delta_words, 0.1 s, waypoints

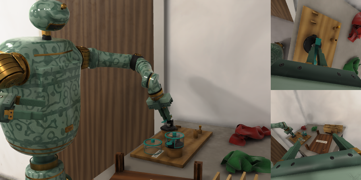R -280 225 830, 95 20 23, 23 4 -97, 110. L 142 427 1368, 38 91 17, 84 -25 -48, 11. Base. Camera 544, 0 20 98, 100 2 0

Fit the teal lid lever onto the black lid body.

R right 0 tipaway 0 L right 1 down 8 near 1 tipnear 1 tipleft 1 close 10 B500500500
